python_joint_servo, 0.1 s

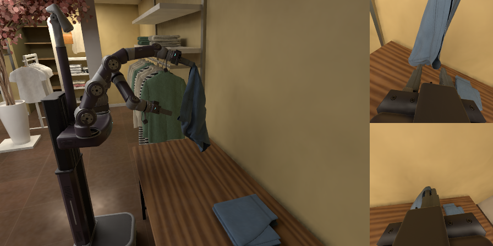R joints -21 26 0 57 -48 41 27, 677 -72 736, 92 -17 -36, -1 -92 40, 3. L joints -56 36 13 80 98 -61 -46, 521 -145 461, 88 24 -40, 34 -93 18, 45. Torso joints 865. Base. Camera 414 -1397 877, 15 92 -36, 99 -17 -1
right.servo_j([-0.363, 0.460, 0.006, 1.003, -0.833, 0.713, 0.470])
right.gripper.move(0.003)
left.servo_j([-0.976, 0.627, 0.226, 1.402, 1.711, -1.071, -0.795])
left.gripper.move(0.045)
torso.move(0.865)
base.move(0.000, 0.000, 0.000)

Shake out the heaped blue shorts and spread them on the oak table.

right.servo_j([-0.363, 0.459, 0.007, 1.003, -0.837, 0.711, 0.476])
right.gripper.move(0.002)
left.servo_j([-0.968, 0.637, 0.226, 1.394, 1.705, -1.065, -0.792])
